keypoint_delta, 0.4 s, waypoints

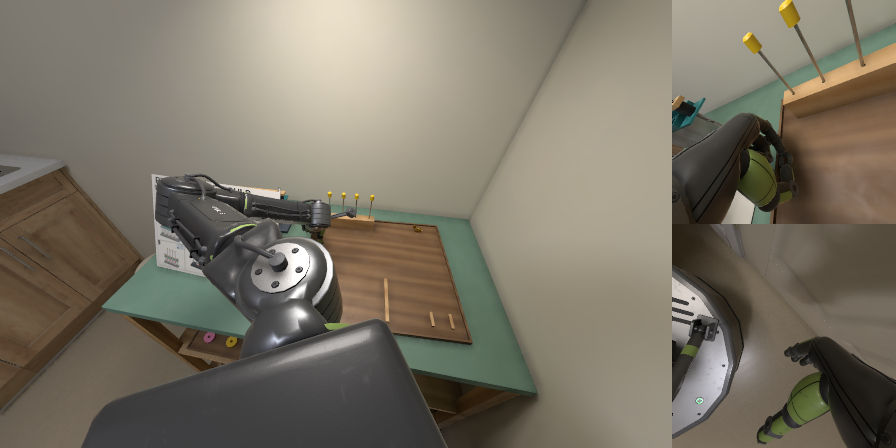R 197 989 -372, -74 67 1, 67 74 -8, 96, tips 15 -12 123, 21 106 124, 4 106 125, -13 107 122, -28 104 102. L -63 575 571, -1 100 4, 28 4 -96, 9, tips 18 -29 106, 18 -61 108, 7 -44 67, -10 -42 60, -21 -41 54. Base. Head 73 42. Camera 1427, 0 67 74, 100 0 0

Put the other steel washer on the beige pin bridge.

R500500500500500500500500500t500500500i500500500r500500500 L498487503498499503500499495t499498499i501504498m500500500r500500500l500500500 B500500500
